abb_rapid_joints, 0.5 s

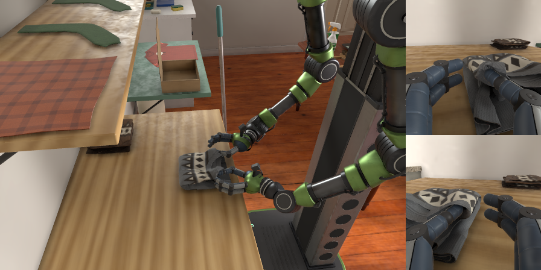R joints -10 -30 82 123 -53 -54, 374 -86 52, 97 22 5, 21 -97 9, 28, tips 0 -23 146, 12 22 147, -12 22 146. L joints -13 -29 81 126 -52 -55, 377 78 52, 97 -23 5, -23 -97 -7, 28, tips 0 23 145, 12 -22 146, -12 -22 146. Torso joints 709. Base. Camera 503 767 784, -8 -78 -61, -99 11 -1
T_ROB_R: MoveAbsJ [-10.4,-29.9,82.2,123.0,-53.0,-54.3], vmax, fine, tool0;
T_ROB_R: g_MoveTo 28.5;
T_ROB_R: Set_thumb [0.0,-23.4,145.6];
T_ROB_R: Set_index [11.5,22.2,146.9];
T_ROB_R: Set_middle [-11.5,22.3,146.5];
T_ROB_L: MoveAbsJ [-13.5,-29.1,81.4,125.9,-52.1,-55.2], vmax, fine, tool0;
T_ROB_L: g_MoveTo 28.3;
T_ROB_L: Set_thumb [0.0,23.1,145.4];
T_ROB_L: Set_index [11.5,-22.2,146.4];
T_ROB_L: Set_middle [-11.5,-22.2,146.3];
Set_torso [709.0];
Set_base [0.0,0.0,0.0];

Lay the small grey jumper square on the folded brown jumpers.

T_ROB_R: MoveAbsJ [-5.8,-33.9,86.2,117.4,-54.9,-49.6], vmax, fine, tool0;
T_ROB_R: g_MoveTo 28.6;
T_ROB_R: Set_thumb [0.0,-22.7,145.5];
T_ROB_R: Set_index [11.5,22.0,146.9];
T_ROB_R: Set_middle [-11.5,22.4,146.4];
T_ROB_L: MoveAbsJ [-10.3,-33.1,85.4,121.7,-53.0,-51.2], vmax, fine, tool0;
T_ROB_L: g_MoveTo 28.6;
T_ROB_L: Set_thumb [0.0,23.0,145.0];
T_ROB_L: Set_index [11.5,-22.7,146.4];
T_ROB_L: Set_middle [-11.5,-22.4,146.2];
